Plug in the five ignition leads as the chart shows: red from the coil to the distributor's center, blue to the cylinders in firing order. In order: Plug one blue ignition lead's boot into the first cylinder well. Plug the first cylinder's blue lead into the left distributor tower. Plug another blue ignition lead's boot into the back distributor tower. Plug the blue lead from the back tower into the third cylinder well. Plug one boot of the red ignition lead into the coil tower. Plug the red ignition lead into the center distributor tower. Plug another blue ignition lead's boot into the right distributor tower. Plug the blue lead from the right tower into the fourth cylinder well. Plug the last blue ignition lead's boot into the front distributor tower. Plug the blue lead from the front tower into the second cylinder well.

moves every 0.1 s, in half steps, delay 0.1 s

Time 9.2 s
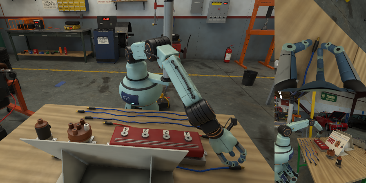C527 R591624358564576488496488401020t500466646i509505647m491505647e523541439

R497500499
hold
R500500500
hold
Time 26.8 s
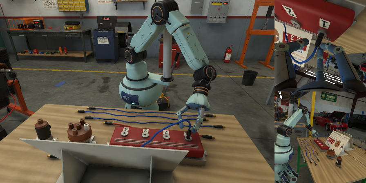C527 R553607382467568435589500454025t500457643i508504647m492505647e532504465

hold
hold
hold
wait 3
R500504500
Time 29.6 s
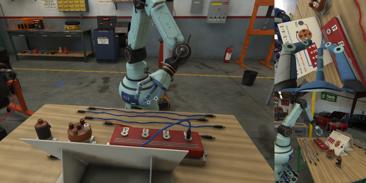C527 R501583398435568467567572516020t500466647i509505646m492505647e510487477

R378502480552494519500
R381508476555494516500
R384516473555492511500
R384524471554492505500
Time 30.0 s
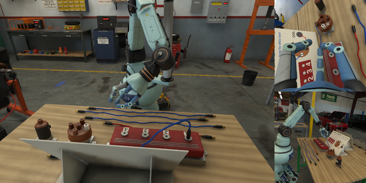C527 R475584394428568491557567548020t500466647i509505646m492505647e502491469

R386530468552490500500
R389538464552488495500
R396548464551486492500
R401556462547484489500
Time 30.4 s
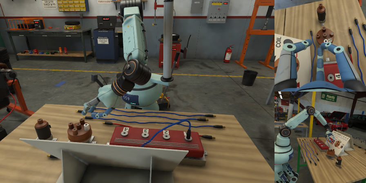C527 R451591388429570513554540574020t500466647i509505646m492505647e493503456

R405562460543482484500
R407566459540480481500
R410570462534478479500
R421568466528478479500
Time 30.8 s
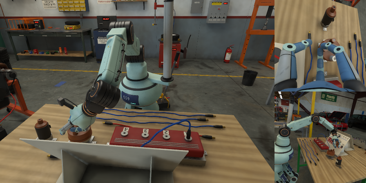C527 R430605380437572527546506589020t500466647i509505646m492505647e483524443

R435566475520480485500
R452562484512484488500
R468552492506488493500
R482542499503492497500
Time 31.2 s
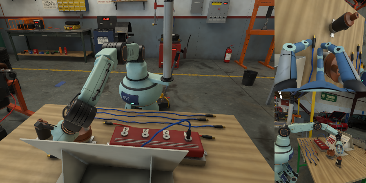C527 R417619375442576530534489593020t500466647i509505646m492505647e474545437

R494530501
R499520503
R501510502
hold
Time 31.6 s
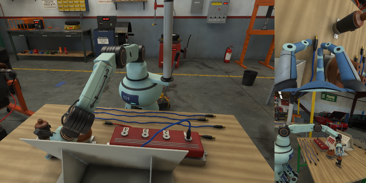C527 R416625376442576529532488594020t500466647i509505646m492505647e473549436

hold
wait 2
R502508504500502500500
R502516506
R502526510499504498500
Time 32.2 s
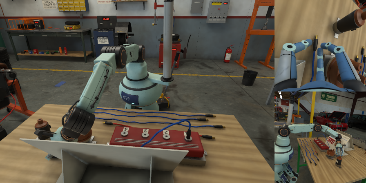C527 R416626376442576530532488594020t500466647i509505646m492505647e473549436

R503532512
R502532510500502500500
R501526506500502500500
R501520502
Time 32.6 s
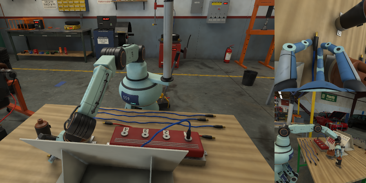C527 R416632378443576531534488593020t500466647i509505646m492505647e472551436

R500512500
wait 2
Rm499499500
Rm498499500
hold
Rm497499500
Rm497500500
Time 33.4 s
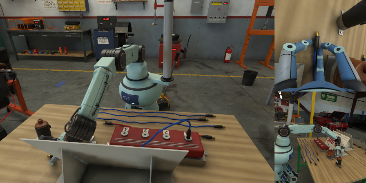C527 R416634378443576531535489593019t500467646i509505646m492504646e472553436

hold
Rt500505500i496498500m503499501
hold
R501504502t500505500i496498500
Rt500505500m504498500
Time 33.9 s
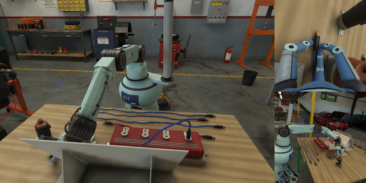C527 R416634378443576530534489593014t500470646i507504647m493504647e472553436

R499506503t500505500i497499499
R499508503t500505500
R499510503t500507497i488494493m510494493
Rt500515494i479489485m520489485
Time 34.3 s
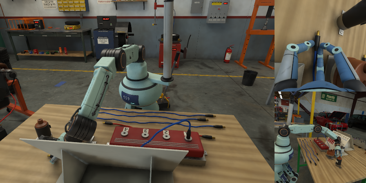C527 R417634378443576530534489593011t500474647i507503648m494503648e472553436

Rt500521490i472485477m527485477
Rm526486478
hold
hold
R501504502
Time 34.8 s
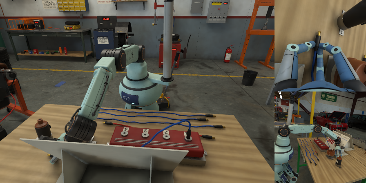C527 R416634378443576530534489593007t500476645i505500646m495502646e472553436

R501498502
R501486502
R500470500500500500500
R502458499494500502500t500513495i479491486m520489486
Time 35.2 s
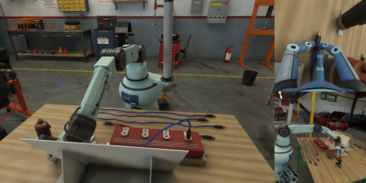C527 R416632378443576531534488593007t500476645i505500646m495502646e472552436

R504450498489498505500t500512495i480492486m519490486
R504446498481498506500
R506446499471498508500
R509450501457500507500i480491486
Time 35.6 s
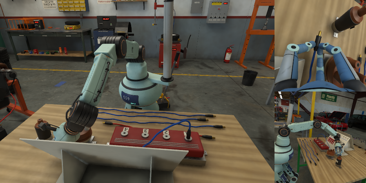C527 R417622378440577521534500594007t500477645i505500646m495502646e473539439

R511454500446500501500
R510460502440502493500
R510462504439506485500t500514494i477490484m522488484
R508462503439508478500t500516493i475489481m524487481
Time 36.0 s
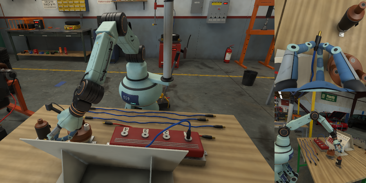C527 R419612377440579490535538585007t500477645i505500646m495502646e474516450

R507462501438510472500t500518491i473487478m526486478
R510462502439510463500t500516493i475489481m524487481
R508464503443510457500t500518492i473488479m526486479
R507464501447512451500t500516493i475489481m524487481
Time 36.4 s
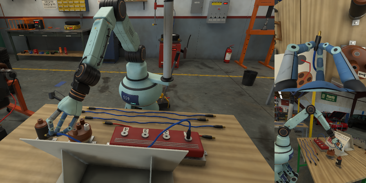C527 R421604376455578457552563558006t500477645i505500646m495502646e472501463

R506466499453512446500t500518492i473487478m526486478
R504466500458512446500t500516493i475489481m524487481
R505470502466508445500t500518492i473487478m526486478
R509472507471506443500
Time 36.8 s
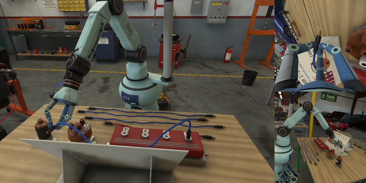C527 R422596376478571433578554532006t500477645i505500646m495502646e468494473

R512470512475506441500t500516493i475489481m524487481
R516472523483504444500t500513495i478490484m522488484
R525476539490502450500t500515493i475489481m524487481
R536482559499502461500t500518491i473487478m526486478
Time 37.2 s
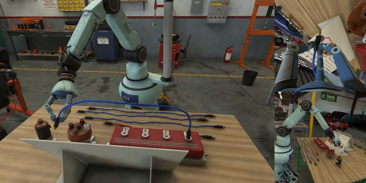C527 R426589379504563422595522522007t500477645i505500646m495502647e463493478

R545486576505502470500
R551492578506502478500t500518492
R550502572506502484500
R544512553506502489500
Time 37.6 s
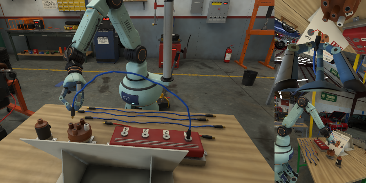C527 R436587395515562423598502520006t500477645i505500646m495502646e466487486

R535520531505502491500
R524526510t500515494i476489482m523487482
R515528494504500498500t500511495i480491486m520489486
R507522486502500499500
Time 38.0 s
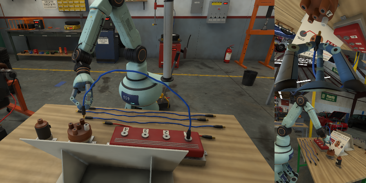C527 R443592400517564425598496519006t500477645i505500646m495502646e468485489

R505516487t500512495
R503510492
hold
hold
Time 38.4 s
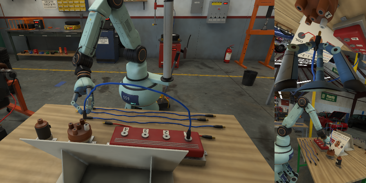C527 R444595398517564425598495519007t500477645i505500646m495502647e467487485

hold
hold
hold
hold
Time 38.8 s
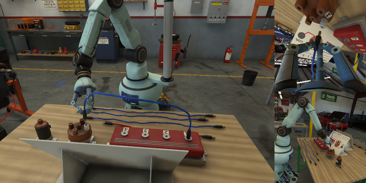C527 R444595398517564425598495519007t500477645i505500646m495502647e467487485

R498502501498500496500
R496504502497500493500
R494508502493500488500
R493512503490502482500
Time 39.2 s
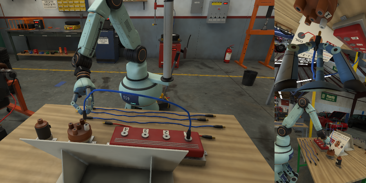C527 R444595398520562424598492519007t500477645i505500646m495502647e466487485

R493512503491502484500
R494512502495500489500
R498512501498500494500
R500514500
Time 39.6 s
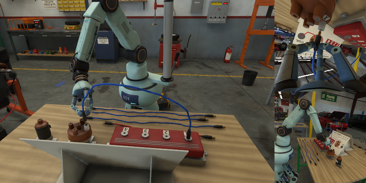C527 R443598399525556421597484519007t500477645i505500646m495502647e460491482

R500510500
R500506500
R500506500t500514494i477490484m522488483
Rt500516493i475489481m525487480
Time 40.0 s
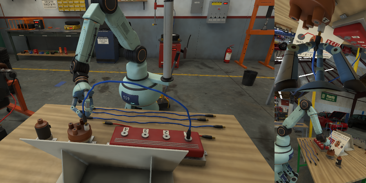C527 R443599399525555421597484519007t500477645i505500646m495502647e459492481

Rt500518492i473487479m527486478
hold
Rm527485478
Rt500518492i473487478
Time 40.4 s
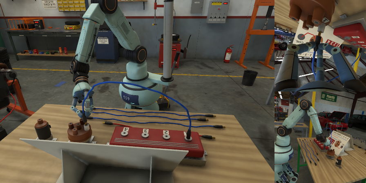C527 R443599399525555420597484519006t500478645i504500646m495502647e459492481

Rt500516493
Rt500509496i476494483m525491482
Rt500496504i499507501m502505501
Rt500496504
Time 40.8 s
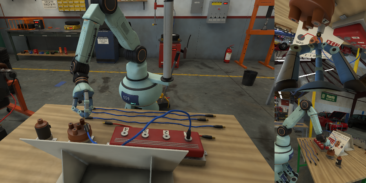C527 R443600398525556421597483519003t500485643i504495645m495497646e459493481

Rt500498503
Rt500502501i497503500
Rt500504501
Rt500505500
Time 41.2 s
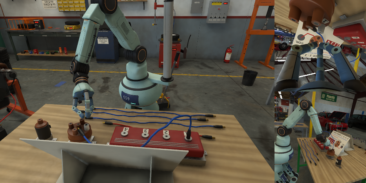C527 R443600398525556421597483519004t500483646i507501647m494503648e459493481

Rt500505500
Rt500506500
Rt500505500
Rt500506500
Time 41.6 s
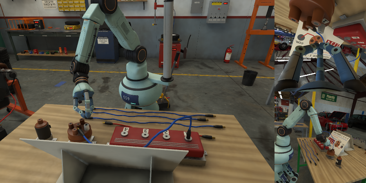C527 R443600398525556421597483519000t500489647i506502648m494503648e459493481

Rt500503499i496500498m504498498
Rt500493498i503503499m497502499
Rt500493498
Rt500493499i502502499m498501499
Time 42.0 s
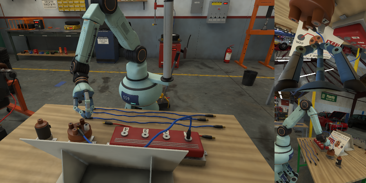C527 R443600399525556421597483519004t500488646i508504647m493505648e459493481

Rt500490500
Rt500489501
Rt500488501
Rt500489501
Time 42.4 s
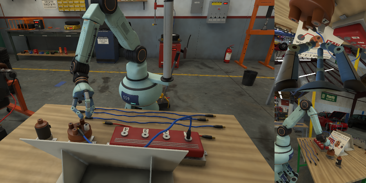C527 R443600399525556421597483519014t500475646i509505647m491505647e459493481

hold
Rt500496500
hold
hold
R499500498502500510500
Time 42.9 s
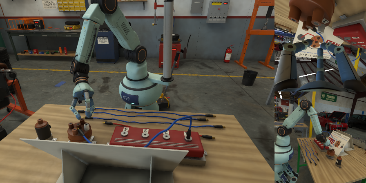C527 R443600399525556421597483519020t500466647i509505647m491505647e459493481

R500498496506498524500
R502496490510496539500
R500494485515496555500
R500492478523492570500
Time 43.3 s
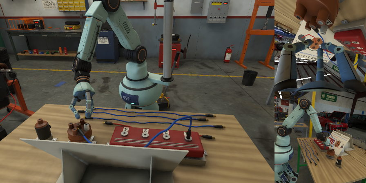C527 R442600398517562424598499520020t500466647i509505647m491505647e463490482

R497490473533488582500
R499490472541484582500
R502492473551484578500
R499492472558486569500
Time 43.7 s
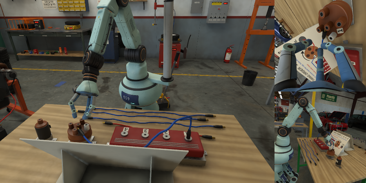C527 R441598393483578440583544534020t500466647i509505647m491505647e475485483

R502494473564488558500
R502498473570492548500
R500498470574498540500
R498496470576506526500
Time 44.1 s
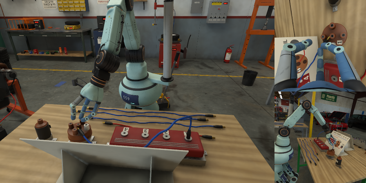C527 R441597389451584477557551565020t500466647i509505647m491505647e482492470

R496498471576512516500
R495502474566516502500
R493508479556518489500
R495516487543518484500
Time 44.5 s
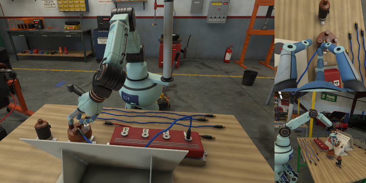C527 R441596385443578525558516580020t500466647i509505647m491505647e485514448

R495526493527516482500
R496530500514510487500
R496532506508506492500
R500526504503504497500
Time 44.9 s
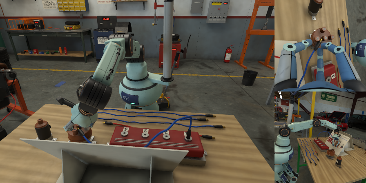C527 R441600383457576548566490575020t500466647i509505647m491505647e481538437

R502520504
R499512503
hold
hold
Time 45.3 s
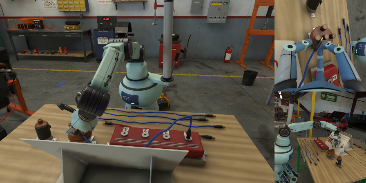C527 R441605384459576550567488573020t500466647i509505647m491505647e481541437

hold
hold
R505506502500504500500
R509512505503510501500
R512522508503514503500
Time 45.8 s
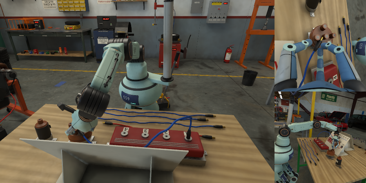C527 R442606385460576551568488572020t500466647i509505647m491505647e481541436

R513530510504514505500
R508528509503510503500
R505526507
R502518506500502500500
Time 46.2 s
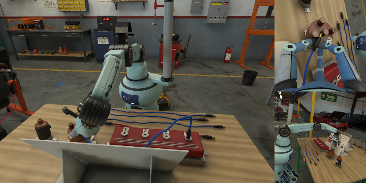C527 R444611387463574556575488565020t500466647i509505647m491505647e481547435

R501510502
R500504500
hold
hold
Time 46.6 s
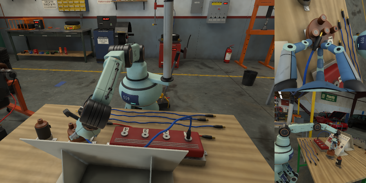C527 R444613387463574557575488565020t500466647i509505647m491505647e481548435

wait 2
Rt500506500i495497500m505497500
hold
Rt500506500i495497500
R500502500t500506500
Rt500506500
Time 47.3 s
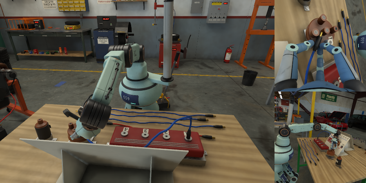C527 R444613387463574557575488565012t500473647i507503648m493503648e481548435

R500502500t500504498i493497496m508496496
Rt500511494i483491488m518490488
Rt500519490i474486479m526485479
Rt500521490i472485477m529485476
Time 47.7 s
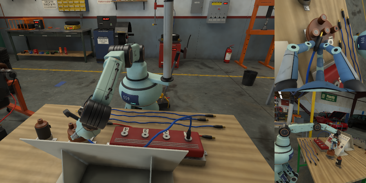C527 R444614387463574557575488565008t500475646i506502647m494502648e481548435

hold
Rm528485477
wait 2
R500494500498500501500
R500488500
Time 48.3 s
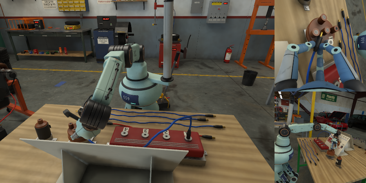C527 R444614387463574557575488565007t500476646i505502647m495502647e481548435

R500476500496500502500
R500468500494498502500
R499462503491498504500
R497458503483498507500
